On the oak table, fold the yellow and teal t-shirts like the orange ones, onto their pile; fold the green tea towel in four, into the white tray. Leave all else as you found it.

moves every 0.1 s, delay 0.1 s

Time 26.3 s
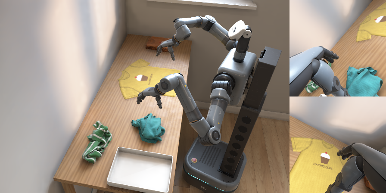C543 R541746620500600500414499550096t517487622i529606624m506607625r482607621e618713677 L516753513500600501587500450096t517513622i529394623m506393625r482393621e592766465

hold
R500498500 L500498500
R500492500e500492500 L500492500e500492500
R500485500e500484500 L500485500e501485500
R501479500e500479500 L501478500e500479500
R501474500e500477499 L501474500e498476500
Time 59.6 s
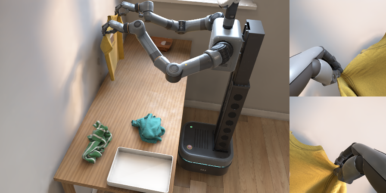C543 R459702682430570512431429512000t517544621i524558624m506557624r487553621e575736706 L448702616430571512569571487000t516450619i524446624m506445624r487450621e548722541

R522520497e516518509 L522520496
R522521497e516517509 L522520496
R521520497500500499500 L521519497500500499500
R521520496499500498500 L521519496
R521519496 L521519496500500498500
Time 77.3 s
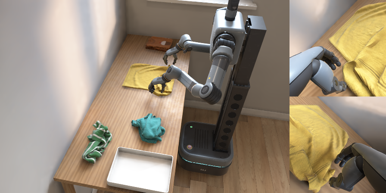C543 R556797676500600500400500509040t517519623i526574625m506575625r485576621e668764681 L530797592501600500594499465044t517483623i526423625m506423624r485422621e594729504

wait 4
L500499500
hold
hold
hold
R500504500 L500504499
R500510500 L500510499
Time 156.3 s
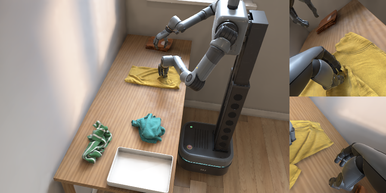C543 R538773696500600500401500483042t517517624i526576625m506576625r485577621e642712740 L545801645500600500517500401011t517467623i525440625m506440625r486439621e578735540

L507501520
L506500518t500503500i500497500m500497500r500497500
L506497517500499501500i500496500m500496500
L506493515500497501500i500497500m500497500
L508488514500496500500t500505500i500495500m500495500r500495500
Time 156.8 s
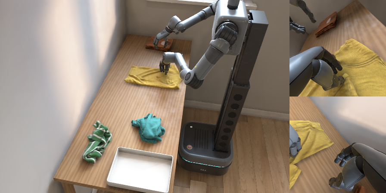C543 R538773696500600500401500483042t517517624i526576625m506576625r485577621e642712740 L547801654500600499518499402016t516469623i525437625m506437624r486437621e578738546

L508483513500496500500t500502500i500498500m500498500r500498500
L508479512500496500500t500507500i501493500m500493500r499493500
L507478510500496500500m500495500
L504485506
Li500499500r500499500
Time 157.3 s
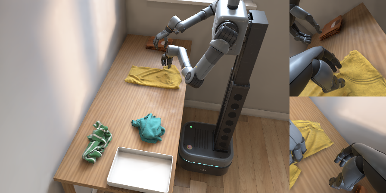C543 R538773696500600500401500483042t517517624i526576625m506576625r485577621e642712740 L552790661500600499525499403031t516477623i526429625m506430625r485429621e580740551

hold
hold
R488501495 L502500502i500499500m500499500r500499500
R476502491500501500500 L504500505500501500500t500501500
R471503490500502500500 L504501506m500499500
R471504490 L503501506501502500500t500502500i500499500m500499500r500499500
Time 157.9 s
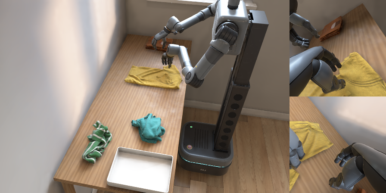C543 R533773694500600500401500484042t517517624i526576625m506576625r485577621e637715738 L552790662500600499525499403032t516477623i526429625m506429625r485428621e580741552

R473505489500501500500 L503501506m500499500
R474506490 L504501506500501500500i500499500m500498500r500499500
R475507490500502501500 L505501507500501500500r500499500
R475508490 L505501507500502500500t501501500i500498500r500498500
R475508490 L504501506r500499500
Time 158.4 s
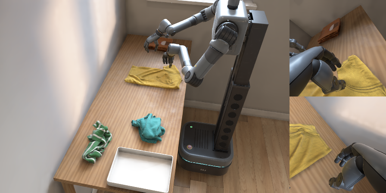C543 R517777688501600500401500487042t517517624i526576625m506576625r485577621e621724730 L555791666500600500522500402036t516479623i526427625m506427625r485427621e580741555

R476509490500501500500 L504502506500501500500t500502500m500499500r500499500
R476510490500502500500 L504502506500501500500
R477510491500502501500r500499500 L505501506500502500500i500499500m500499500r500499500
R478511491 L505501506m500499500
R478511491500501501500 L504502507501501500500t500501500i500499500m500499500r500498500
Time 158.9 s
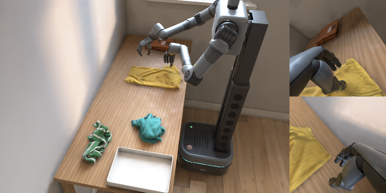C543 R505782683501600500401501489042t517517624i526576625m506576625r485577621e611727723 L557792669500600500519500402039t517481623i526426625m506426625r485426621e580741558

R478511490500502500500 L504503507501501500500m500499500
R478512490500502500500 L505503506500502500500
R480513490500502501500 L505503506500502500500
R481514491500503501500 L505505506500503500500
R481516491501504500500 L505508506500504500500
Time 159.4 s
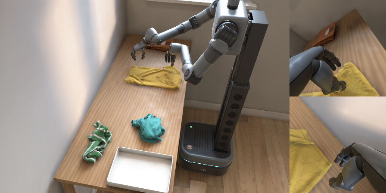C543 R492789678500600500400500493042t517517624i526576625m506576625r485576621e599730711 L559794673500600500516500401041t517482623i526425625m506424625r485424621e580742561

R481518491501504500500 L506509507500504500500
R481520491500504501500 L506511507500504500500
R484519492500504501500 L505511506500504500500
R491512495 L503507504
hold
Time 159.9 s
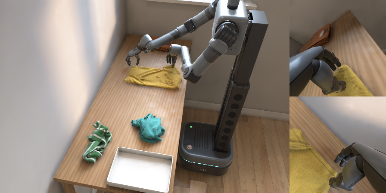C543 R482799673500600500400500500042t517517624i526576625m506576625r485576621e590730698 L562799676500600500509500400041t517482623i526425625m506424625r485424621e579742565

R500499500
hold
R500500500 L500501500
R500505501 L500505500
R500509502 L500509501
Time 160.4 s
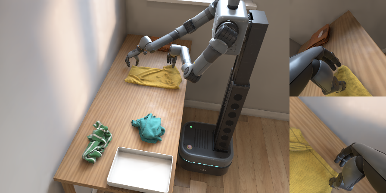C543 R482800673500600500400500500042t517517624i526576625m506576625r485576621e590730698 L562799677500600500509500400041t517482623i526425625m506424625r485424621e579742565

R501510502 L500510501
R501510502 L501510501
R501507501 L501508501
R500504500 L501504501
L501504499i500498500
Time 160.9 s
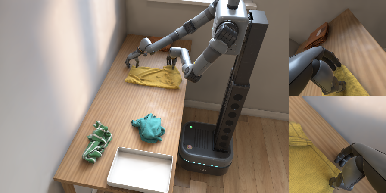C543 R482804674500600500400500500042t517517624i526576625m506576625r485576621e590731696 L562804677500600501509501400040t517482623i526426625m506424625r485424621e581742566

R500503501
Rt501500500 Li500497500
Lt500501501
L500503500t501501501
Rt501501500
Lt501501500i500497500
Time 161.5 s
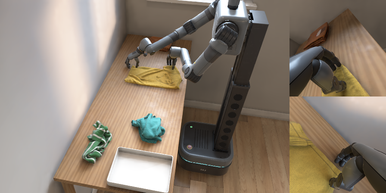C543 R482804674500600500400500500043t516517624i526576625m506576625r485576621e590731696 L562804677500600501509501400041t516482624i526425624m506424625r485424621e581742566

Rt501503500i500497500m500497500r500498500 Lt501498500i500501500m500502500r500502500
Rt501505499i500496499m500499499r501494500 L500503498t501494499i500502500r501506500
R501504501t500502500i500498500m500498500r500498500 Lt501488498i500505500m500503499
R501503501t500506499i500497499r500496500 Lt501483497i499508499m500504499
Rt501511499i500494499m500497500r500497500 Lt501484497i499509499m500505499r500503500
R500503501t500503500i500498500m500497500r500499500 L499503498t501486496i499510498m500506499r500503500
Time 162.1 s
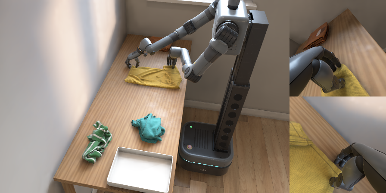C543 R483804674500600500400500500037t517520623i526573625m506574624r485572621e590731696 L563804677500600501509501400028t517472622i526428624m506428624r485429621e581742566

Rt501507499i500496499r500497500 L499503498t501494498i500506499r500505500
Rt501514497i499492499m500495499r500496500 Lt500501501i500502500
Rt501515497i499491498 Lt499506503i500499501m500501501r500504500
Rt501509498i500495499r500497500 L500503499t499507503i500498501
R500502500t500500501i500499500m500498500r500496500 Lr500503500
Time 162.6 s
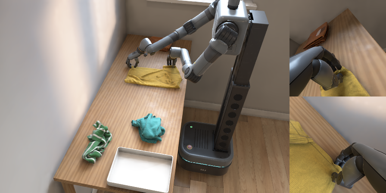C543 R483805674500600500400500500015t518534621i525563623m506568624r486567621e590731696 L562804677500600501509501400012t518463621i525437623m506433623r486435621e581743566

R500502500t500496501i500501501 Lt500504501i500498501m500501500
Rt499495502i500502501m500499501r500497500 Lr500502500
R500503500t499494502r500498500 Lt500504501i500497501
Ri500501501
Rt500494502i500502501m500501500r500501500 Lt500504501m500499500r500499500
R501504501t500492502i500503501m500502500r500505500 L500504498t500506501i500496501m500498500r500495500
Rt500491502i500505501m500503501r499507500 Lt500508501i500495501m500497500r499493500
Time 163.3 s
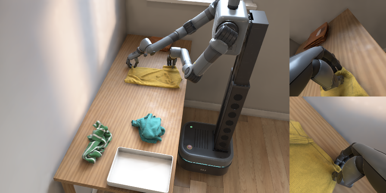C543 R483805673500600500400500500015t517534622i525564624m506566624r486562621e590731696 L562804677500600501509501400016t517468622i525436623m506434624r486438621e581742566

R501504501m500502500 Lt500508501
Rt499491502i500504500m500501500 Lt500507501i500494502
R501504501t499493502i500501500m500498500r500499500 L499503499t500503501i500498502m500502501r500501500
Ri500499500 Lt500496500i500499501m500501500r500505500
R502504502t500500501i500497500m500499500r500495500 L499504498t501489498i500503499m500502499
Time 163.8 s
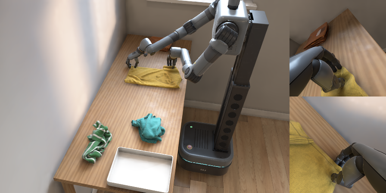C543 R483804673500600500400500500024t517529623i526569625m506568624r485569621e590731696 L562804677500600501509501400025t517474623i525434624m506432624r486432621e581742566

R502504502t501506499i500495499m500499499r500495500 Lt501485497i500505499m500503499r500504500
Rt501510497i499493498m500498499r500495500 Lt501488497i500506499
R501503501t501514496i499491498m500496499 Lt501486495i499508498m500505499r500502500
Rt501515495i499492498m500496499r500498500 L499503498t501487495i499509498m500506499r500503500
Rt502520492i499489496m500493498 L500503497t501488495i499508497
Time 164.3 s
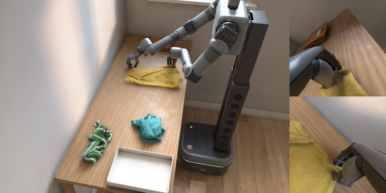C543 R483805674500600500400500500010t518537621i525561623m506565624r486562621e591731696 L562804677500600501509501400004t518458620i525440623m506436623r486437621e581743566

R500502500t502517492i499490496m500493498r500498500 L500503497t501490497r500502500
R501502500t502513495i499491497m500496499r500498500 Lt501492497i499506498m500502499r500502500
Rt502509497i499492498r500497500 Lt501496499i500505499m500502500r500502500
R500503501t501506499i499494499m500499500 Lt501499500i500504499m500501500r500502500
Rt501502500i500495499r500498500 L500504498t500502501i500502500
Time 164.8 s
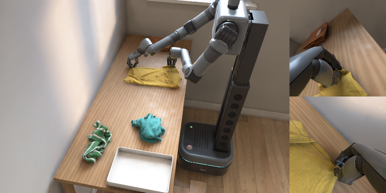C543 R483805674500600500400500500000t517544620i525559623m506560623r486559621e591731696 L562804676500600501509501400000t517456620i525440623m506439623r486441621e581743565

Rt500499501i500497500m500500501r500498500 Lt500503501i500501500m500500501r500501500
Rm500499501r500498500 Lt500502501i500501500
R500504500t501501500m500499500 Lt501495498i500504499m500502499
R501504500t501504499i500495498m500498499r500499500 Lt502489496i499507498m500504498r500501500
Rt502512496i499491497m500496499r500499500 L499504497t503480491i499512496m500507497
Rt503517493i499488495m500494498 Lt504477488i499514494m500507497
R501503500t504523488i499483493m500492497 L499504496t504476488i499516494r500501500
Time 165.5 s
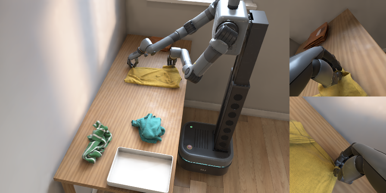C543 R483805674499600500400499500000t517544621i525558624m506559624r487556621e591731696 L563804676500600501509501400000t517456620i525441623m506442623r487443621e581743565

R501504500t504525487i499482492m500492496r500499500 Lt504476487m500506497
Rm500492496 Li499517493m500507497
Ri498481492r500499500 Lt505475487i499518493r500502500
R501503500t505524487m500491496r500499500
Lm500508497
R501504500
Rt505525487
Lt505475486i498519492
Rr500499500
Rm500490496
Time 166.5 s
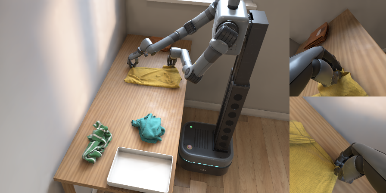C543 R484805673499600500400499500000t516545620i525558624m506559624r487553621e591732697 L563804676500600501509501400000t516455621i525441624m506442623r487445621e581743565

Ri498480491
R501503500 L499503497500500500500
R501497500504501499500 L499496496506500500500
R501491500509501499500t505525486 L499487495512500500500
R499488498511500499500 L500482494515500501500m500509496r500501500
R500489497510500499500 L500483492515500501500
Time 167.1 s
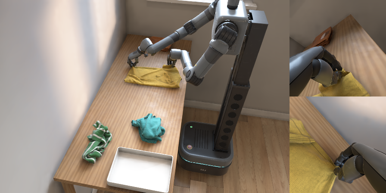C543 R484802674500599511400500501000t516546620i525558624m506559624r487553621e591731696 L562799674499599516508516402000t516455621i525442624m506442623r487446621e583743557

R500491496509500500500 L499485490516500501500
R499492497507500500500 L499486489516500501500
R498494497507500499500 L498488487516500501500
R499496495507500499500 L497490485516500501500
R499497493507500500500 L497492483516500501500
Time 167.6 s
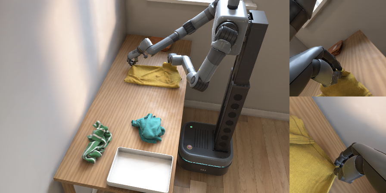C543 R483798672501597525400501501000t516546620i525558624m506559624r487553621e588730694 L561791669496590544508544411000t516455621i525442624m506442623r487446621e587742542

R499497493507500500500 L498494482515500501500
R499497494506500500500 L497496481513500501500
R498498494506500500500 L497497482510500501500
R498498493506500500500 L496497481509500501500
R498498491505500500500 L496498480509500500500
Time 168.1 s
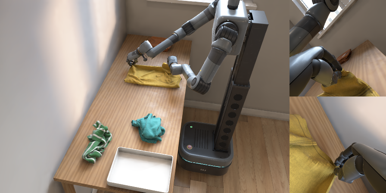C543 R483796669501593536400501501000t516546620i525558624m506559624r487553621e586729689 L560788659494577563507564423000t516455620i525441624m506442623r487446621e585735531

R498499490505500500500 L495499479509500500500
R499499491505500500500 L495499479508501501500
R499499491505500500500 L496500479506501501500
R498500491504500500500 L496502480505500500500
R498501491503500500500 L496503481503500500500
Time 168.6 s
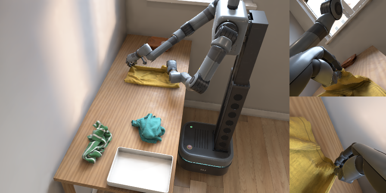C543 R482796665501590544400500501000t516546620i525558624m506559624r487553621e584728684 L557788649494569573506573432000t516455620i525441624m506442623r487446621e582729525

R498502491503500500500 L496503481502500500500
R498502491503500500500 L496505481
R498503490502500500500 L496507481501500500500
R498504491502500500500 L496509482502500500500
R498504491502500500500 L496509483
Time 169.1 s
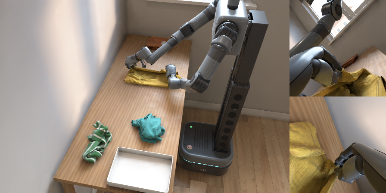C543 R481797660501588548400501501000t516546620i525558624m506559624r487553621e581727676 L555790639494566575506575434000t516455620i525441624m506442624r487446621e581724521

L498505490
R500501498501500500500
L500500500
hold
hold
